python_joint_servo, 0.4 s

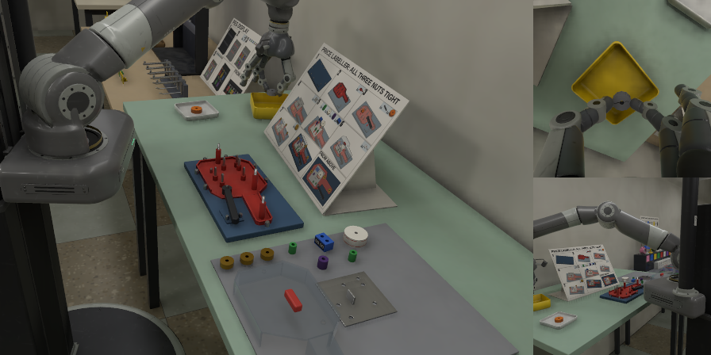R joints -40 56 22 53 -45 88 -105, 527 553 938, 0 0 -100, -73 68 0, 27, tips 0 -27 176, 30 95 176, 0 24 178, -30 94 176. Torso joints 719. Base. Camera 338 -867 1450, 12 85 -51, 99 -9 9
arm.servo_j([-0.696, 0.977, 0.385, 0.933, -0.779, 1.529, -1.825])
arm.gripper.move(0.027)
arm.move_thumb(0.000, -0.027, 0.176)
arm.move_index(0.030, 0.095, 0.176)
arm.move_middle(0.000, 0.024, 0.178)
arm.move_ring(-0.030, 0.094, 0.176)
torso.move(0.719)
base.move(0.000, 0.000, 0.000)

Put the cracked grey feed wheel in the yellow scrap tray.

arm.servo_j([-0.683, 0.957, 0.390, 0.970, -0.770, 1.504, -1.814])
arm.gripper.move(0.013)
arm.move_thumb(0.000, -0.025, 0.175)
arm.move_index(0.030, 0.107, 0.171)
arm.move_middle(0.000, 0.020, 0.176)
arm.move_ring(-0.030, 0.107, 0.170)
